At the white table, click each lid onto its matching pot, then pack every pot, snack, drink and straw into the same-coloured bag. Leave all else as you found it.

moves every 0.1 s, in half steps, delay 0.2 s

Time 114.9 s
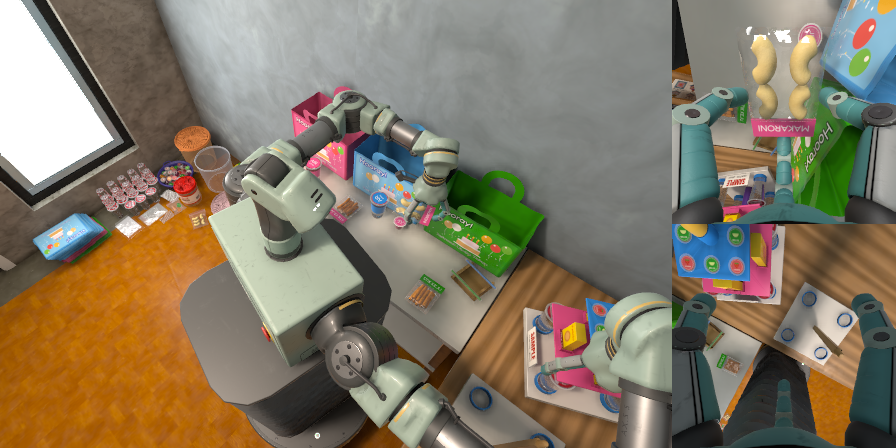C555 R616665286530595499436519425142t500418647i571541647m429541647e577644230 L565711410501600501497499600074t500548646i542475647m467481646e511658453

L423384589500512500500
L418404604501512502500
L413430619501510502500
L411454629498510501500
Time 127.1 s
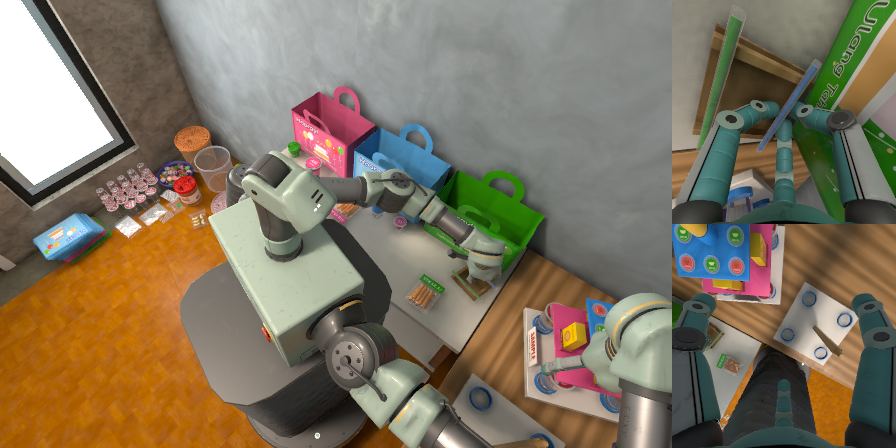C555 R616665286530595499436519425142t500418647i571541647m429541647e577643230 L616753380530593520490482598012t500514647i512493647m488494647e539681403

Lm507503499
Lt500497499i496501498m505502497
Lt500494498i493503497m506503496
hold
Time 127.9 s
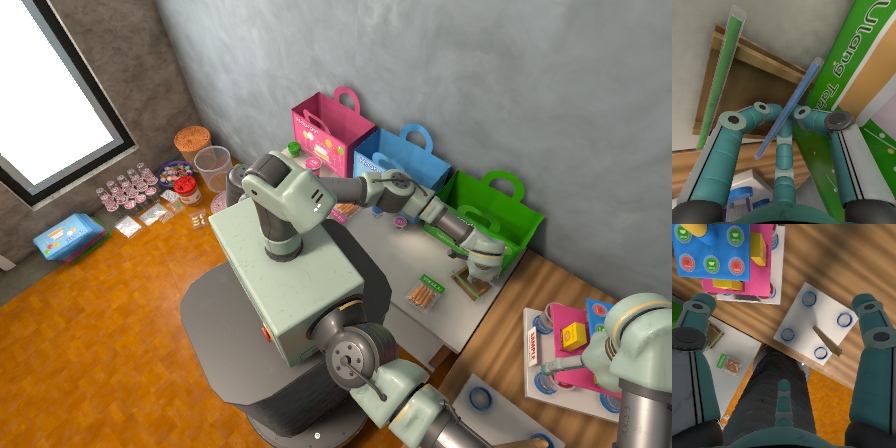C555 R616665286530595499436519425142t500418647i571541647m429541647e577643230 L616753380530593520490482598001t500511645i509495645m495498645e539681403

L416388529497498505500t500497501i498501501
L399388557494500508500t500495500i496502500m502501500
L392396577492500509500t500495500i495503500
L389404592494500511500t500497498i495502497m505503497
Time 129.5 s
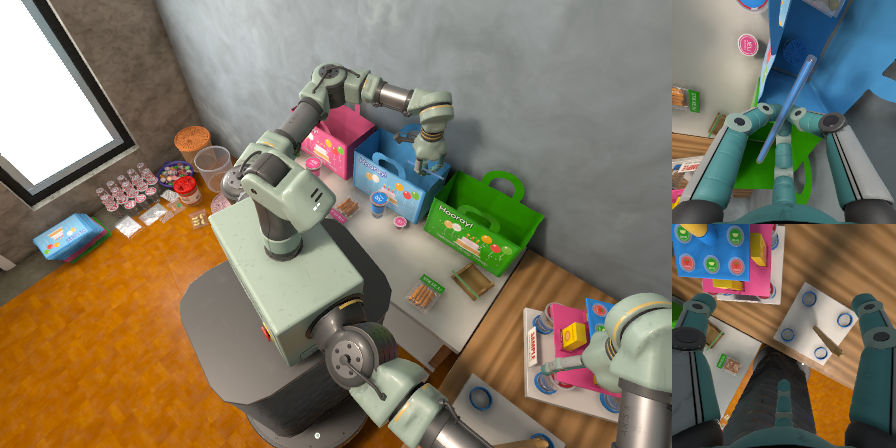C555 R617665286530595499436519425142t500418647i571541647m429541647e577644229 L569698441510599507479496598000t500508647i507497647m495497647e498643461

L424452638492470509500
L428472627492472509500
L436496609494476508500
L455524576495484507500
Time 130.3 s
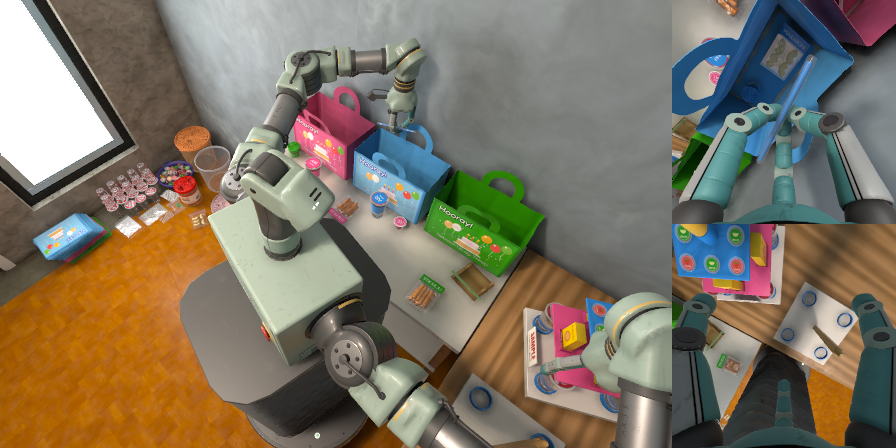C555 R616665286531595499436519425142t500418647i571541647m429541647e577644229 L551694477500600500455500589000t500508647i507497647m495497647e481639468

hold
hold
hold
hold
L499500498
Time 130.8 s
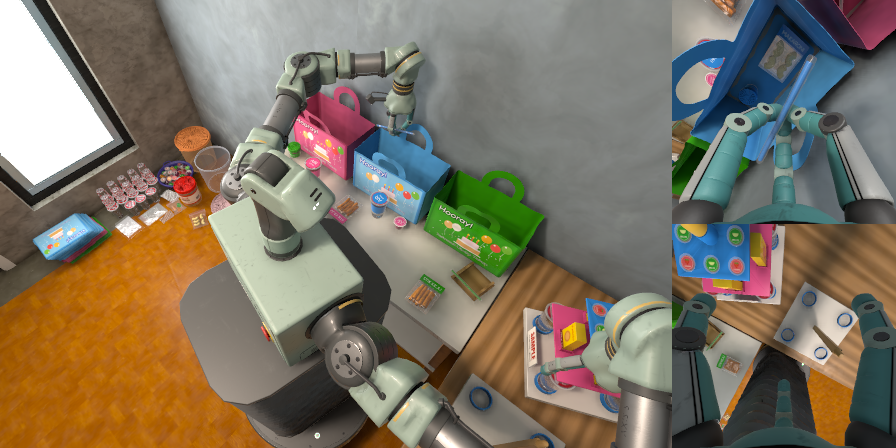C555 R616665286531595499436519425142t500418647i571541647m429541647e577644229 L551695477500600500454500589000t500508647i507497647m495497647e480641469

hold
hold
L497498500
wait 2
L497532500
L497572500
L496616501
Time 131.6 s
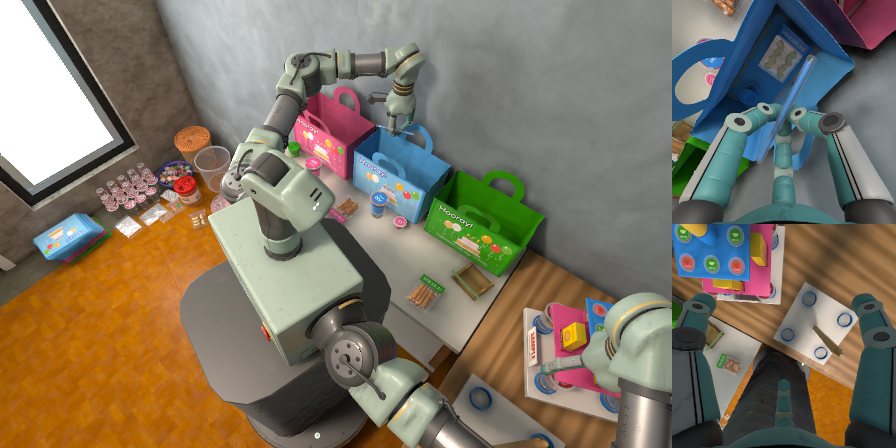C555 R616665286530595499436519425142t500418647i571541647m429541647e577644229 L551696477500600500454500589000t500508647i507497647m495497647e480641469

L496640501
L496652501
L497652500
L496636498
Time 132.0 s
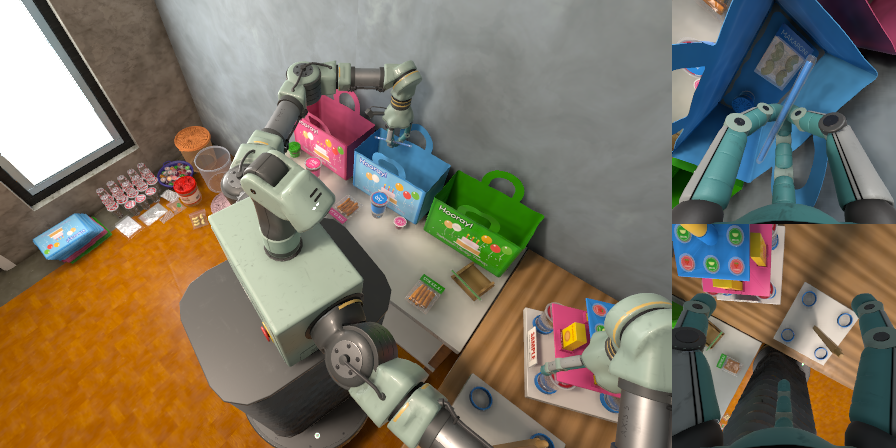C555 R616665286530595499436519425142t500418647i571541647m429541647e577644229 L551711478500600500454500589000t500508647i507497647m495497647e480650470

L497616497
L497586500
L497560500t500494498
L497534500t500498498i496502497m503502497
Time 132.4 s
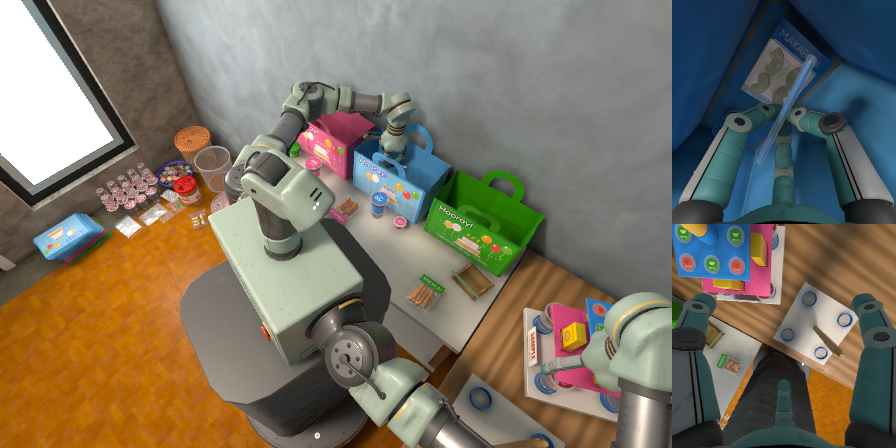C555 R616665286531595499436519425142t500418647i571541647m429541647e577644229 L551735477500600500454500589000t500508647i507497647m495497647e481663470

Lt500505499i503498499m496498499
L499504498t500509500i508495500m491495500
Lt500508500m491495500
hold
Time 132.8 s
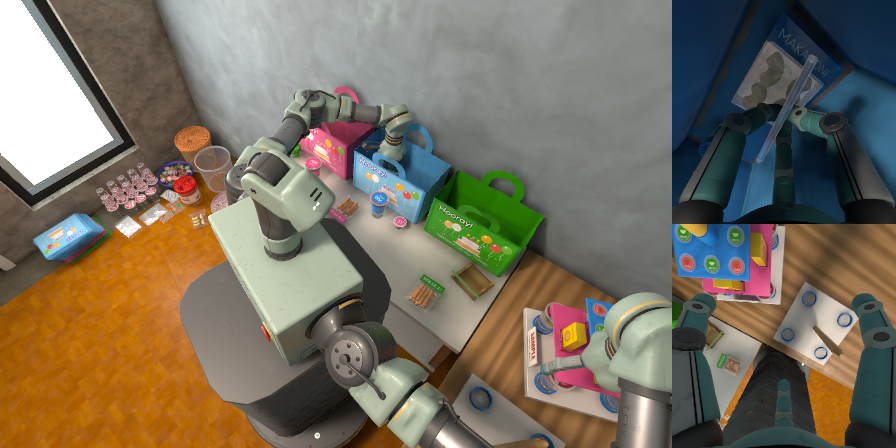C555 R616665286531595499436519425142t500418647i571541647m429541647e577644229 L550743477500600500454500589003t500510646i508496646m493496646e482668469

Lt500502500
hold
hold
L497464500
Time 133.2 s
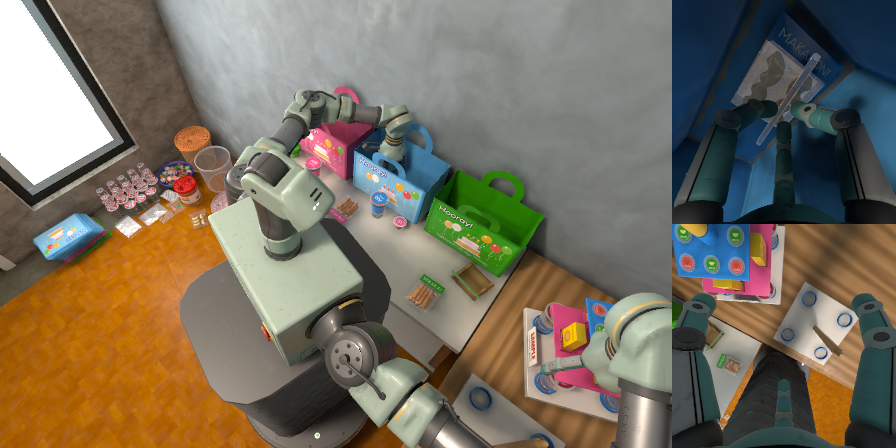C555 R616665286531595499436519425142t500418647i571541647m429541647e577644229 L551743477500600500454500589018t500517646i515492647m485491646e482668469

L497428500
L497384500
L497360500
L497344500
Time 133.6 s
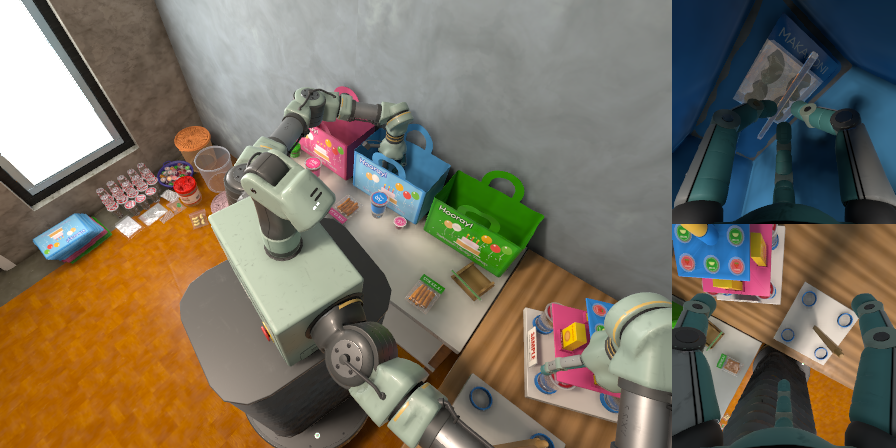C555 R616665286530595499436519425142t500418647i571541647m429541647e577644229 L551739477500600500454500589019t500517646i515492647m485491646e482666470

L494338500500504500500
L483342502500522500500
L469350501500544500500t500504500i504498499m497498500
L451374493498562501500t500513500i511493499m489494500
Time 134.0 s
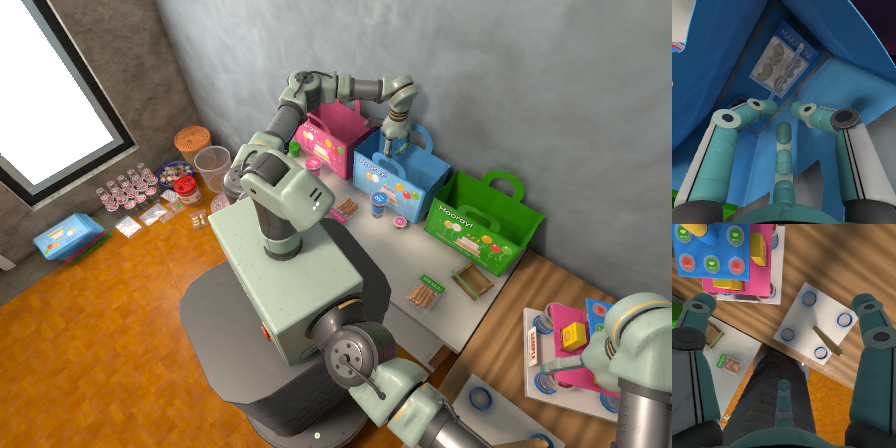C555 R616665286531595499436519425142t500418647i571541647m429541647e577644229 L551715478500600500455500589019t500517646i515492647m485491646e480653471

L436398479497574500500t500520500i518490500m483490500
L424426463497578500500t500525500i522487500m478487500
L417444451499580498500t500526500i524486500m476486500
L414464442500582500500t500521500i519489500m480489500
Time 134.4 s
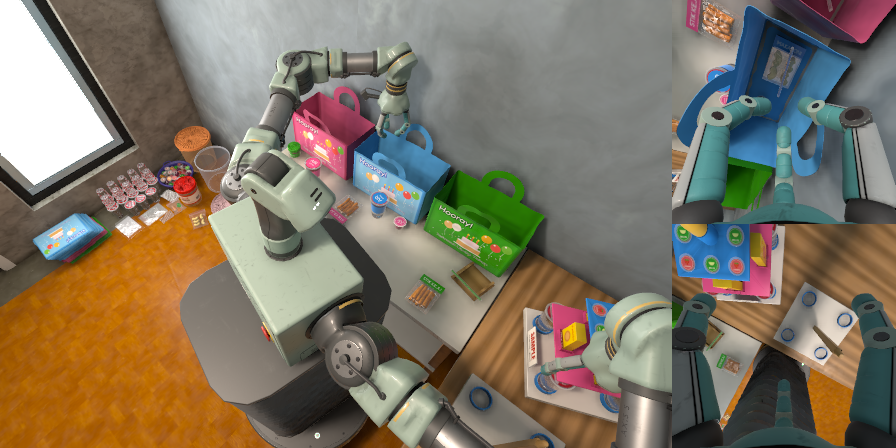C555 R616665286530595499436519425142t500418647i571541647m429541647e577644229 L544693477500600500483500599041t500529647i524486646m476486646e474639471

L415480439500582500500i512493500
L416510441500582500500
L420538445500580500500
L423568448500580500500
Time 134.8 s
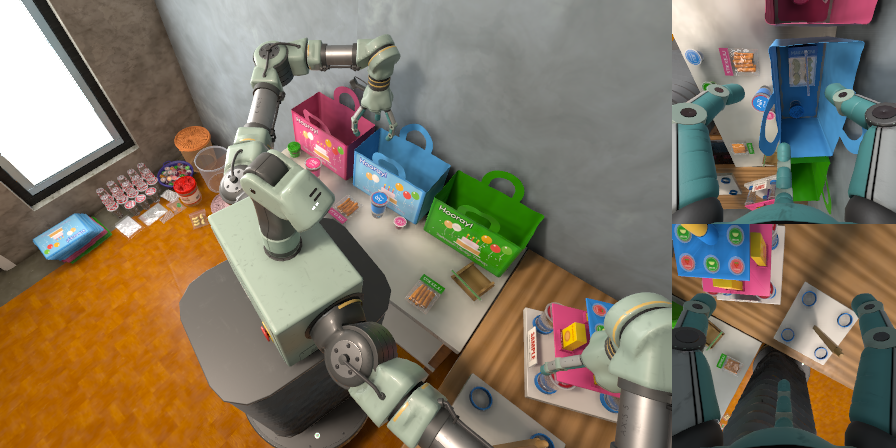C555 R616665286531595499436519425142t500418647i571541647m429541647e577644229 L531686468501600500529500596096t500557647i548472647m452472647e460635472

L427588450500580500500
L434600452500582500500
L442606452500582500500
L454608450500582500500e479542503
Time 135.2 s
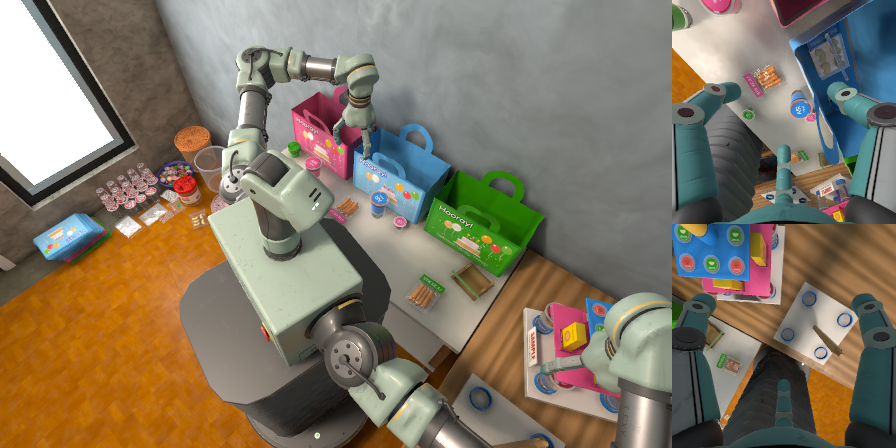C555 R616665286530595499436519425142t500418647i571541647m429541647e577644230 L518695460501600500569500573100t500558647i550471647m450471647e448640473

L464608449500580500500e494536502
L475604450500580500500
L479602452500578500500
L484592455500572500500
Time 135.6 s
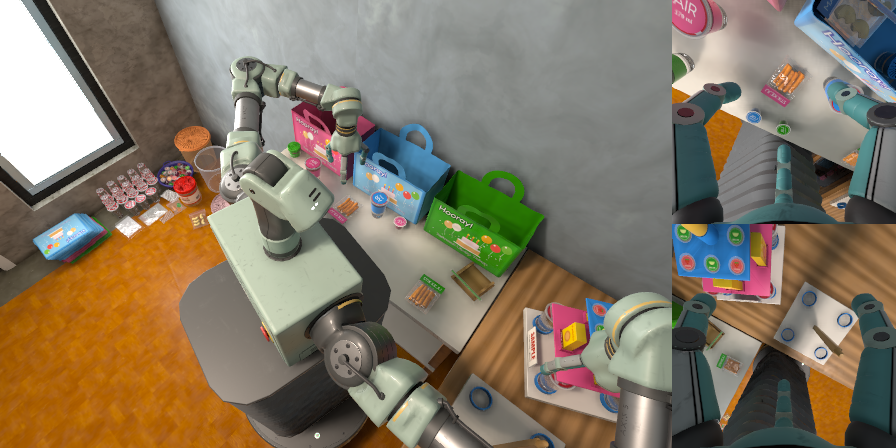C555 R616665286531595499436519425142t500418647i571541647m429541647e577644230 L510713452500600500594500533100t500558647i550471647m450471647e443647474

L486582459500564500500
L489566467500550500500
L492550475500538500500
L495530486500524500500
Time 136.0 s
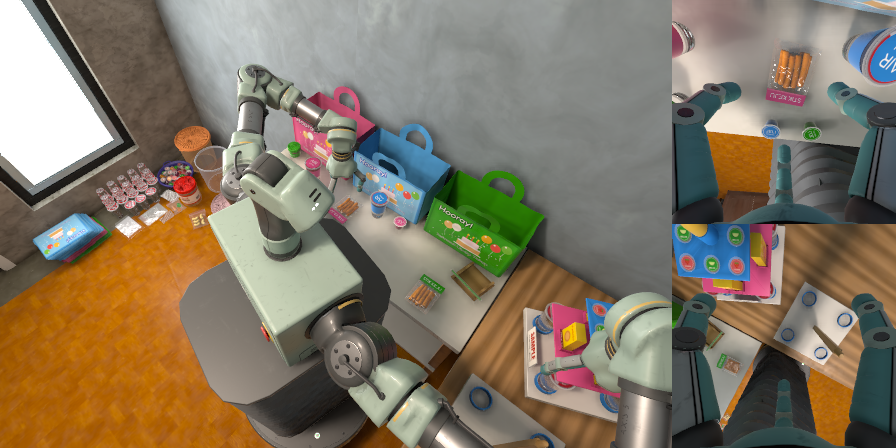C555 R616665286530595499436519425142t500418647i571541647m429541647e577644230 L507729444500600500600500491100t500558647i550471647m450471647e446653475

hold
L497502497
hold
hold
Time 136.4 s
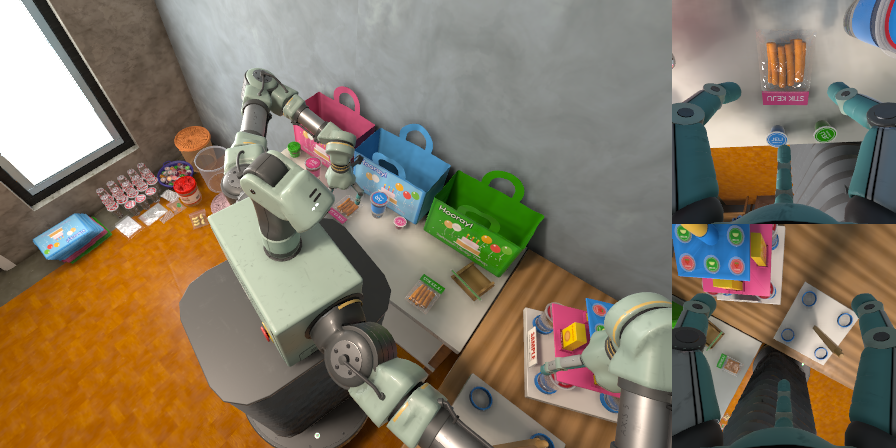C555 R616665286531595499436519425142t500418647i571541647m429541647e577644230 L506736441500600500597500474100t500558647i550471647m450471647e448656475

hold
L497528500
L497558500
L497582500
L498584501
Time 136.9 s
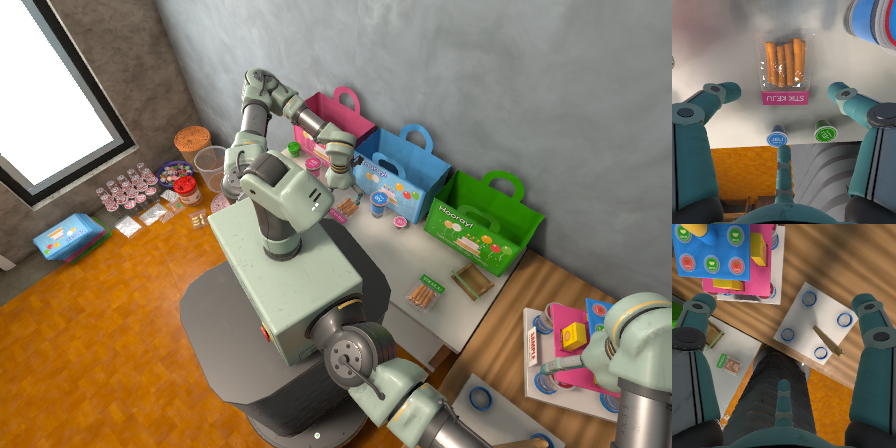C555 R616665286531595499436519425142t500418647i571541647m429541647e577644230 L506737441500600500597500474100t500558647i550471647m450471647e448656475

L497572500e518534500
L497554500t500494500i497502500m504502500
L497532500t500487500i490506500m510506500
L497516500i490506500m510506500
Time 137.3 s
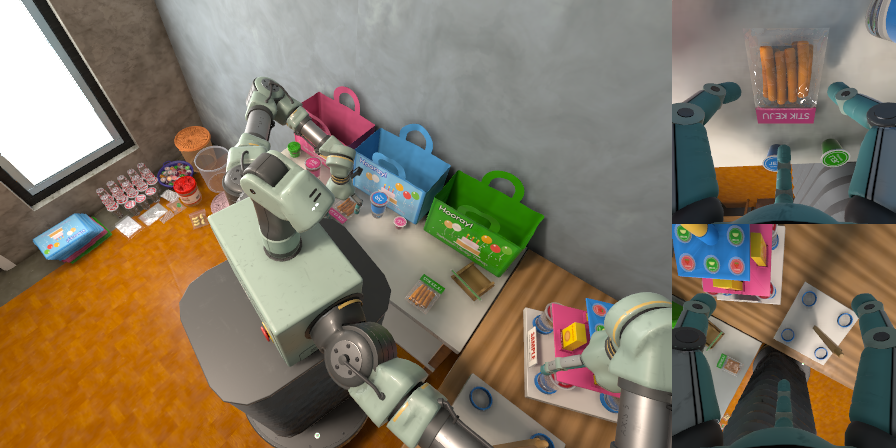C555 R616665286530595499436519425142t500418647i571541647m429541647e577644230 L506751441499600500597501474100t500558647i550471647m450471647e451663475

Li491505500m509505500
L496502498500498500500t500503500i497503500m501500500
Lt500500499i493505500m503501500
Lt500499500i494505500
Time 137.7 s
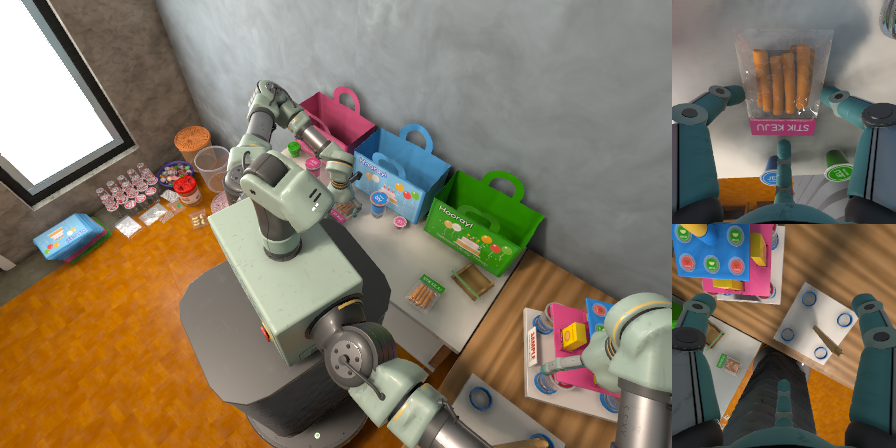C555 R616665286531595499436519425142t500418647i571541647m429541647e577644230 L506755441500600500596500474083t500550647i545473647m460477647e452665475

Lt500492499i492506499m506504499
Lt500491500i493506499
L498480501i493507499m504503499
L497446503500496500500
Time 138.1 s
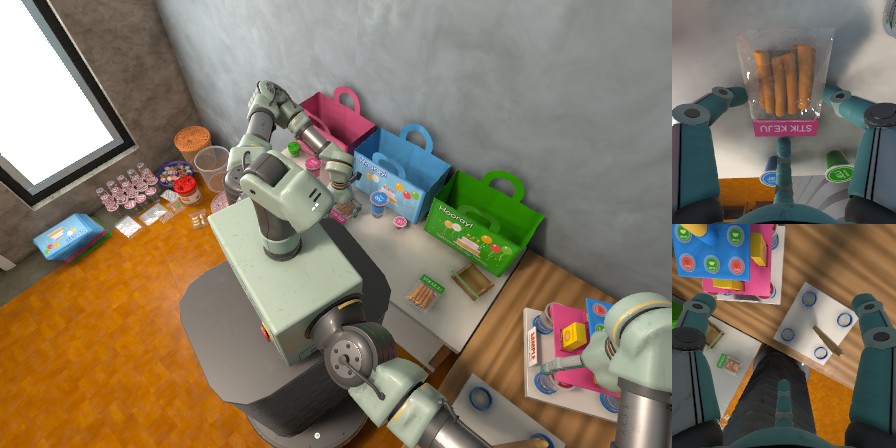C555 R616665286531595499436519425142t500418647i571541647m429541647e577644230 L506755441500600500597500475080t500552647i542475647m463478647e452665475

L495404512500488500500t500494499i494508499
L489368523500476500500
L486348536500464500500
L483340544500454500500
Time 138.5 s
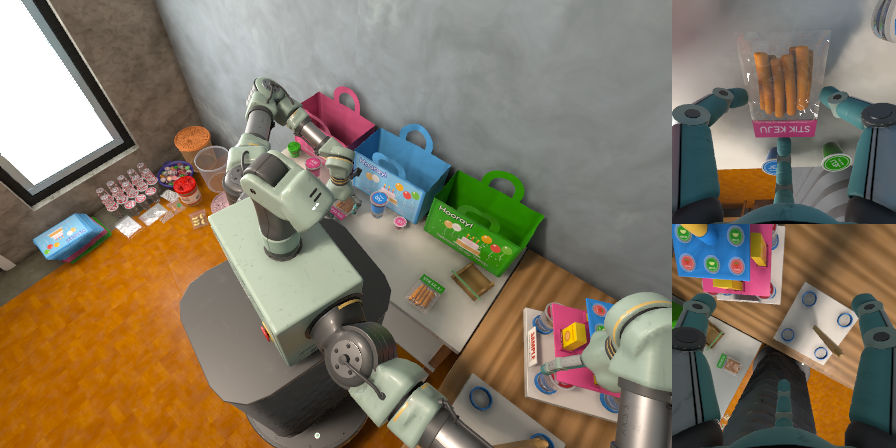C555 R616665286530595499436519425142t500418647i571541647m429541647e577644230 L506748442500600500597500477075t500549647i541475647m466481646e450662475

L484342554500448500500e441436488
L487344564500444500500i495508499
L492350576501442502500
L497356585501440502500
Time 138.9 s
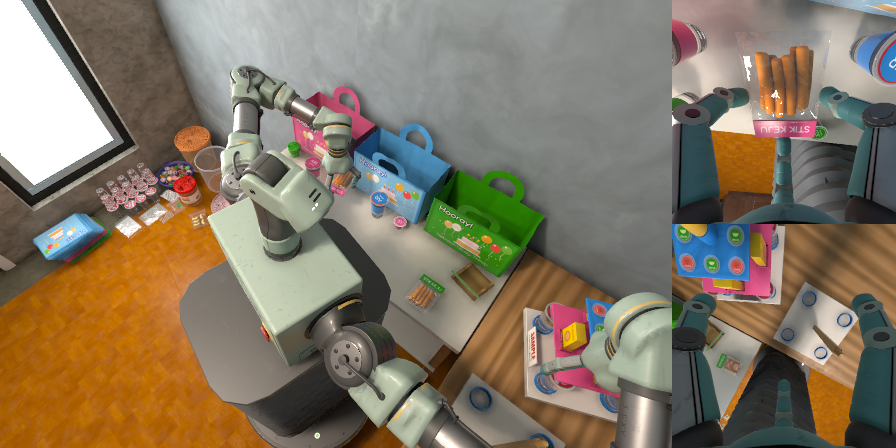C555 R616665286531595499436519425142t500418647i571541647m429541647e577644230 L504723449500600501600500500075t500549646i541475646m466481646e439651474

L502364597501438502500
L502374608500436500500
L496392623500432500500
L484420639502430499500
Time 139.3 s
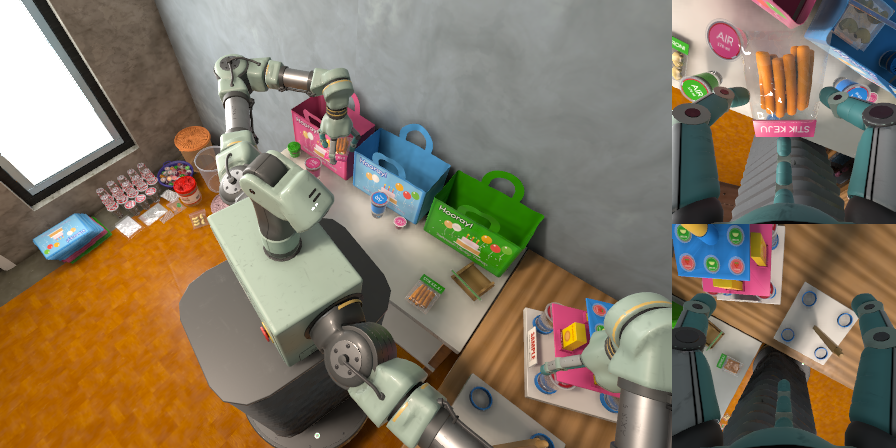C555 R616665286531595499436519425142t500418647i571541647m429541647e577644230 L504699463500600501594500533075t500549646i541476646m466481646e434643472

L470452651502428499500
L461478659502428499500
L456496662500428500500
L453510661501430502500
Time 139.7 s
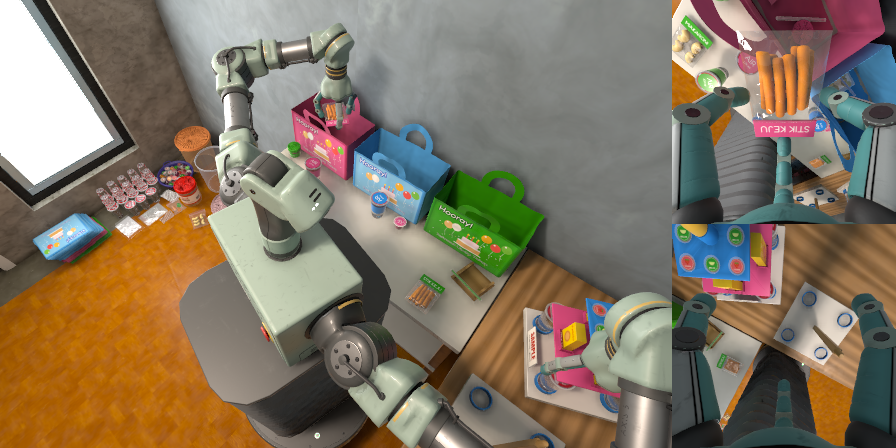C555 R616665286530595499436519425142t500418647i571541647m429541647e577644230 L503684484500600500574500567075t500549646i541476646m466481646e434638471

L455524649501436502500
L459538632501444502500
L470550599503458500500
L479558561503474500500
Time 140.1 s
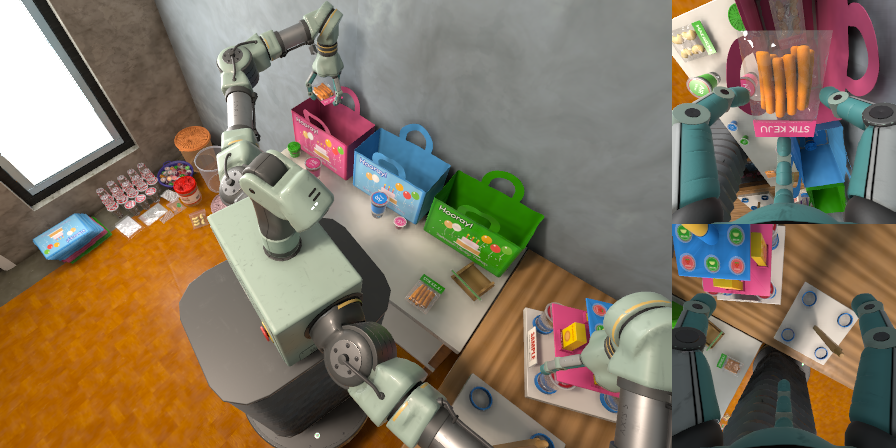C555 R616665286531595499436519425142t500418647i571541647m429541647e577644230 L496685511500600499542501591075t500549646i541476646m466481646e439638472

L488552529
L494532511
L497512503503498500500
hold
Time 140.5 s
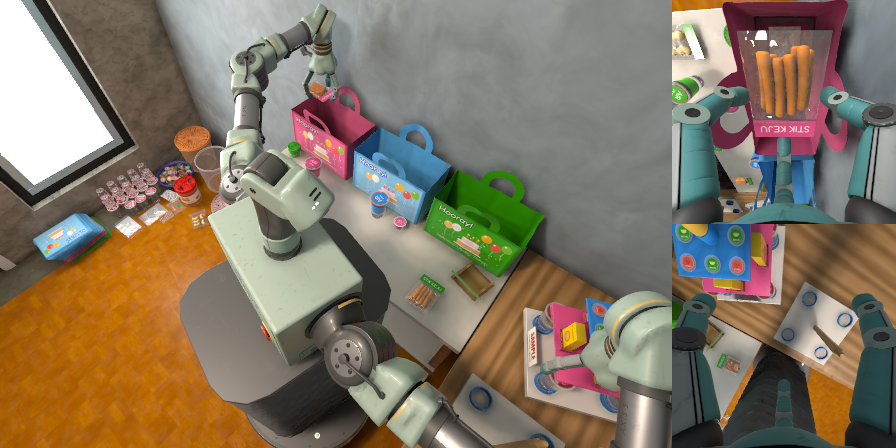C555 R616665286531595498436519425142t500418647i571541647m429541647e577644230 L493694524500600499524501597075t500549646i541476646m466481646e444642473

hold
hold
hold
hold
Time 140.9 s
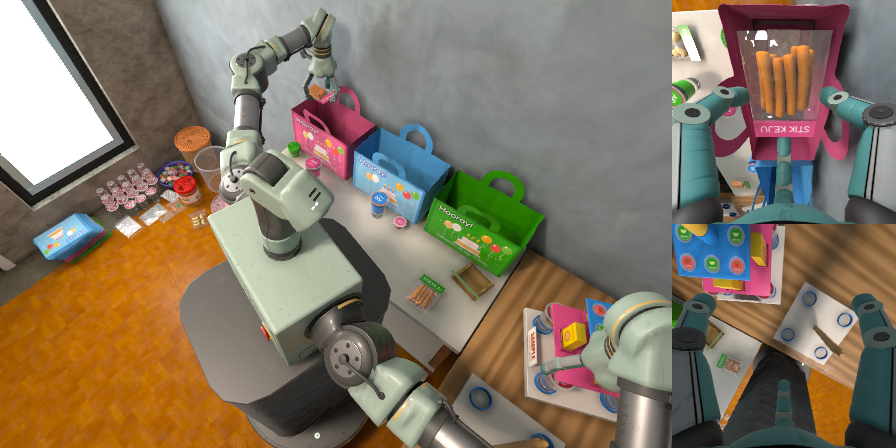C555 R616665286531595499436519425142t500418647i571541647m429541647e577644230 L492695524500600500523500597075t500549646i541476646m466481646e444643473

hold
L499498496
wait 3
L499528498
L499560498
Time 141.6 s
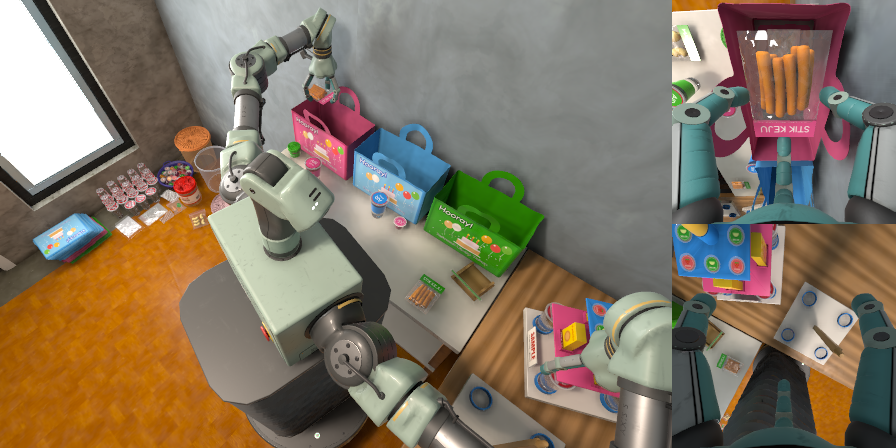C555 R616665286531595498436519425142t500418647i571541647m429541647e577644230 L493696524500600500523500597075t500549646i541476646m466481646e444643473

L499600498e498540504
L499624498
L496638498
L497642497
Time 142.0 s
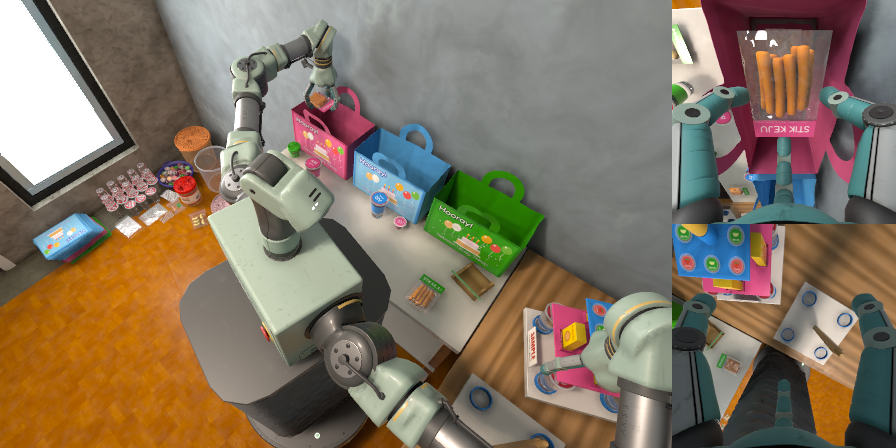C555 R616665286531595499436519425142t500418647i571541647m429541647e577644230 L493706524500600500523500597075t500549646i541476646m466481646e443647474

L497638497
L499630498
L499614498
L499596498
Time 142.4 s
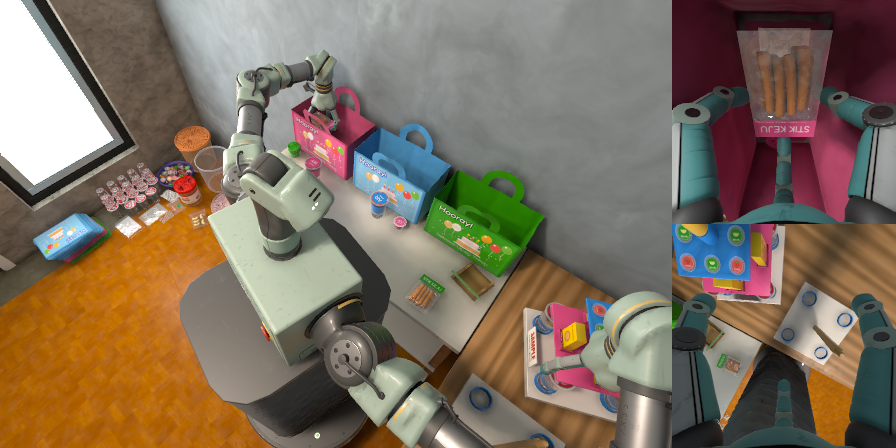C555 R616665286531595498436519425142t500418647i571541647m429541647e577644230 L493730524500600500523500597075t500549646i541476646m466481646e444656474

L497570497
L497548497t500496500i496506500
L497526497t500499500i499502500
L499512498t500501500i501500500m499500500
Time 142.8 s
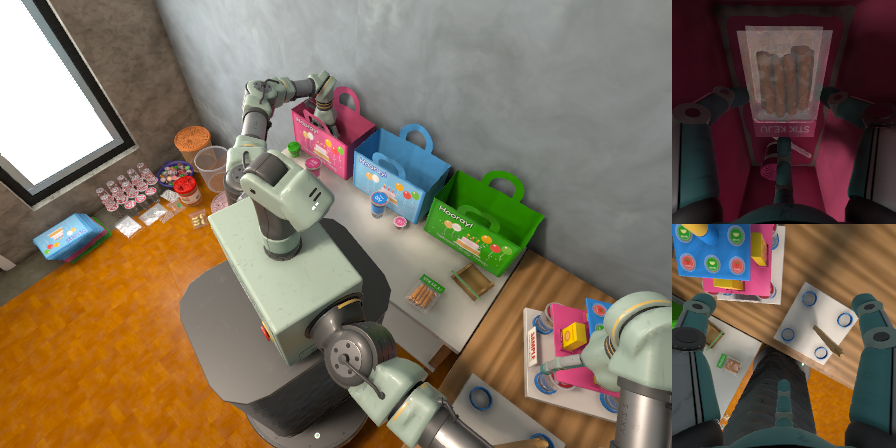C555 R616665286531595498436519425142t500418647i571541647m429541647e577644230 L493746524500600500523500597075t500549646i541476646m466481646e447665475

Lt500502500i502499500m498499500
Lt500503500i503498500m496498500
Lt500504500i503498500m496497500
Lt500508500i506496500m487492501
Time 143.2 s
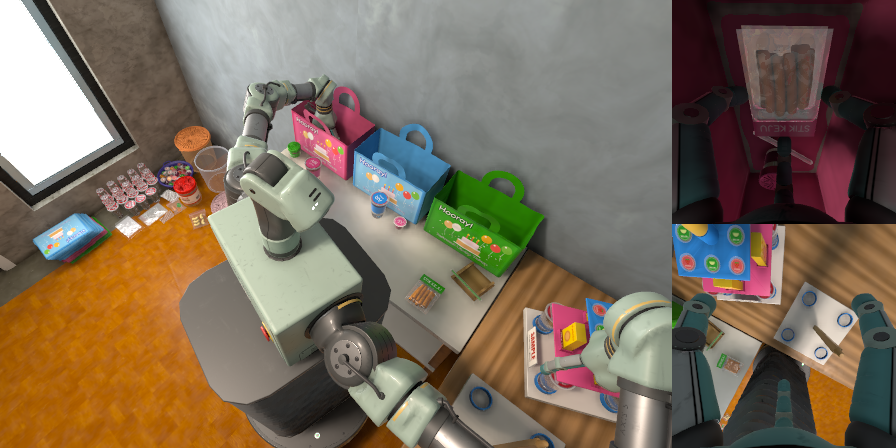C555 R616665286531595499436519425142t500418647i571541647m429541647e577644230 L492749524500600500523500597079t500552646i544475647m465480646e448666474

Lt500505500i504497500
Lt500501500
L499486498
L499454498
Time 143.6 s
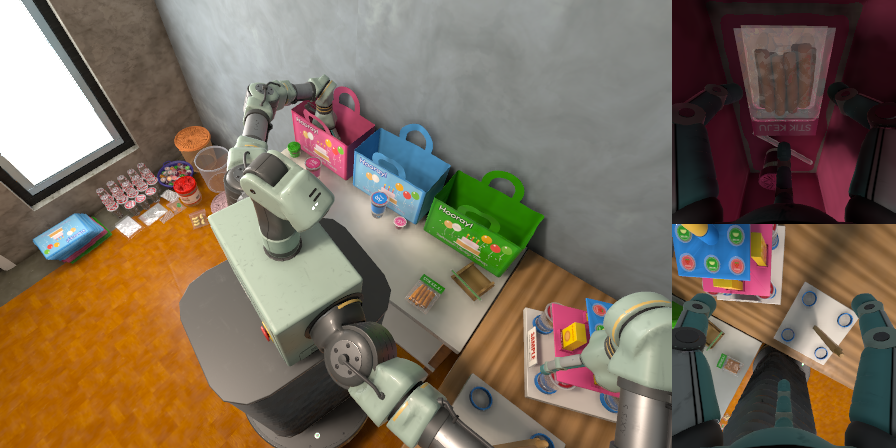C555 R616665286531595499436519425142t500418647i571541647m429541647e577644230 L492749524500600500523500597096t500558646i548472647m454473647e448666474

L499416498
L499376498
L497352497
L497340497
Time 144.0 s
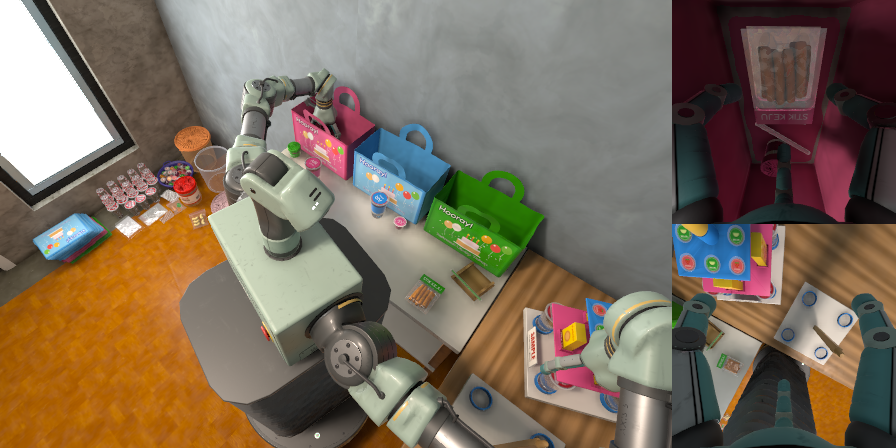C555 R616665286531595498436519425142t500418647i571541647m429541647e577644230 L493741524500600500523500597096t500557646i548472647m452472647e446664475

L496336498t500492500i494504500m506503500
L493338504t500487500i490506500m510506500
L491340502t500488500i490506500m510506500
L501344486498498501500t500489500i490506500m510506500
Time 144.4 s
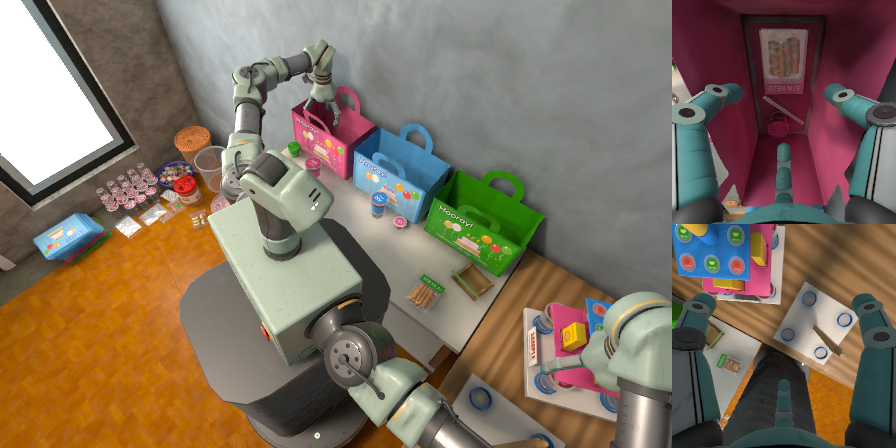C555 R616665286531595498436519425142t500418647i571541647m429541647e577644230 L492715524500600501523499597089t500552647i546473647m454474647e442653474

L516360457498496501500t500499500i499501500m501501500
L530394415500492503500t500496499i494504499m506503499e487446488
L539436381500490503500t500495500i496503500m505502500
L543478358500486500500t500495500m504502500
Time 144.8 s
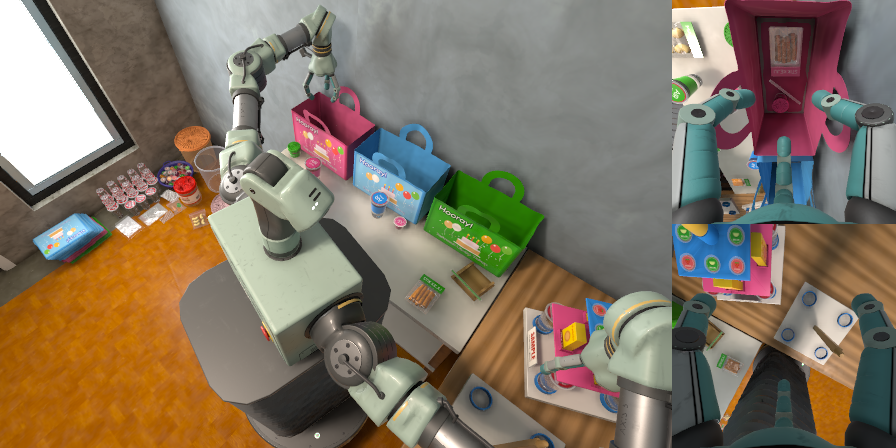C555 R616665286531595498436519425142t500418647i571541647m429541647e577644230 L493691521500600500522500598069t500542647i537479647m463479647e443642473

L544510350500484500500t500499500i500500501m500500501
L545534351499484498500t500497499i495503499m505503499
L546550353499484498500t500499500i498501500m501501500
L546562356499484498500t500498500i496502499m503502499
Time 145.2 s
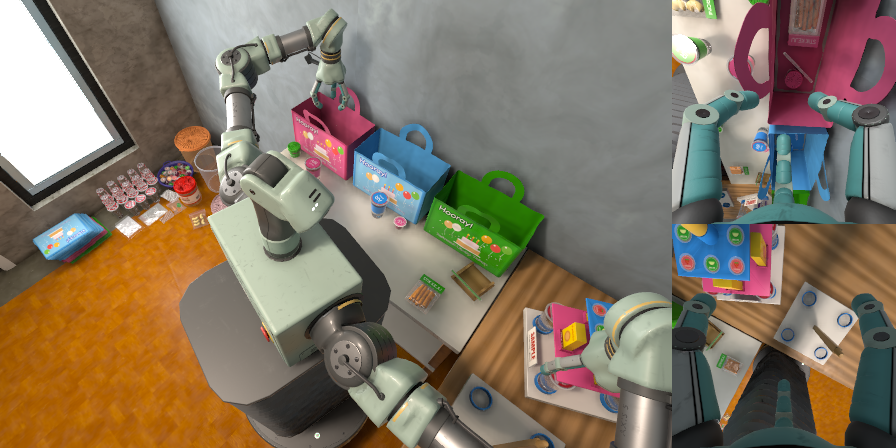C555 R616665286531595499436519425142t500418647i571541647m429541647e577644230 L500687499500600501514499599060t500538646i533481647m467481647e437639472

L547568357499484498500t500500501i500499500m499500500
L550570360499484498500
L556570363499482498500
L562572368499480498500
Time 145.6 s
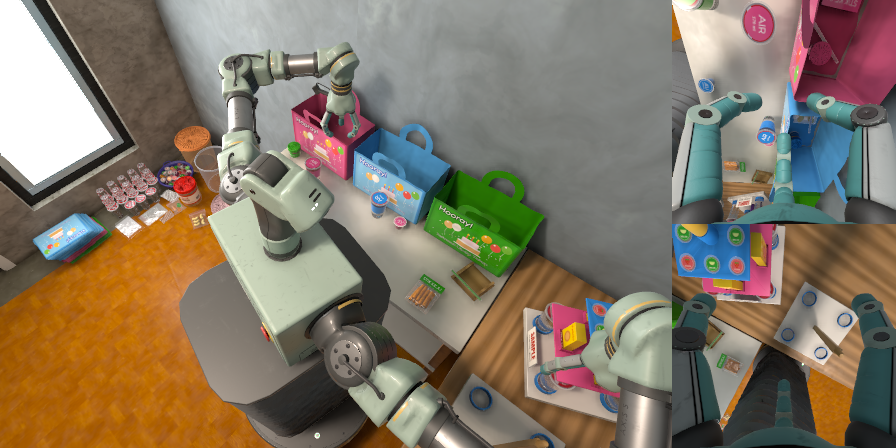C555 R616665286531595498436519425142t500418647i571541647m429541647e577644230 L509698473500600502504498600055t500536647i530482646m469482646e439645473

L569574373499478498500e600528511
L579576380497476497500e614532506
L585576388497476497500
L594578398499474498500
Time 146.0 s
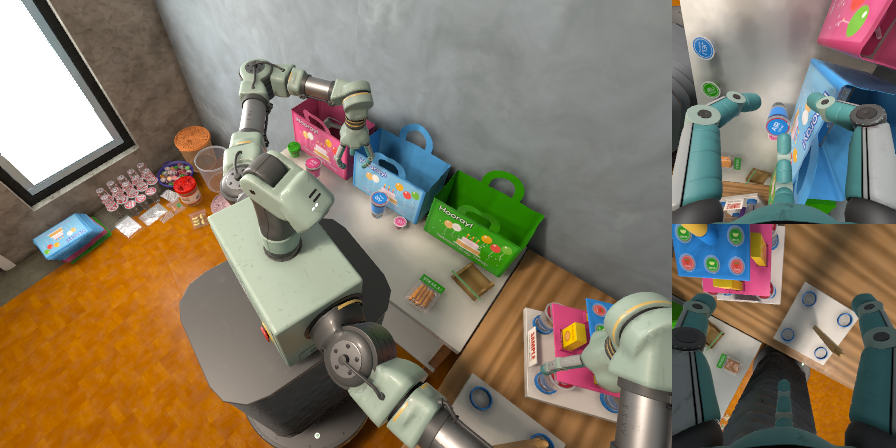C555 R616665286531595498436519425142t500418647i571541647m429541647e577644230 L518709454500600502494498600056t500536647i531482646m469482646e449648474

L602578410499476498500
L613578425499476498500
L614576442499480498500
L608572456499482498500
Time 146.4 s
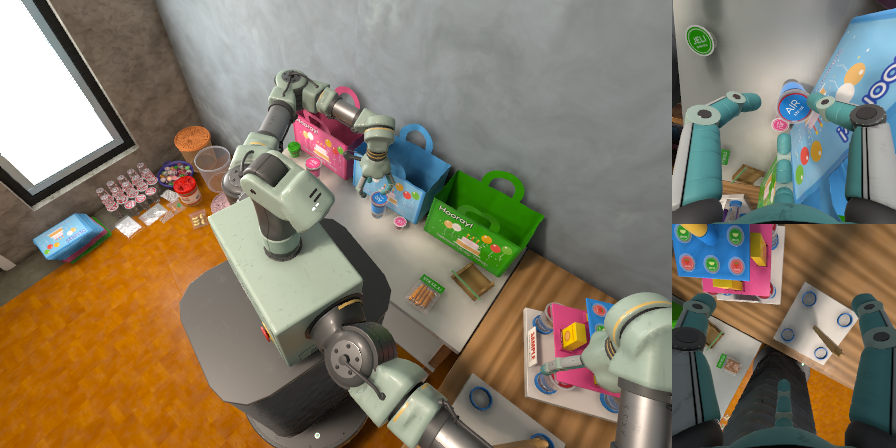C555 R616665286530595499436519425142t500418647i571541647m429541647e577644230 L534722437500600501480499598056t500536647i531482646m469482646e471655473

L591564468499486498500
L572552476499490498500
L551540485499492498500
hold
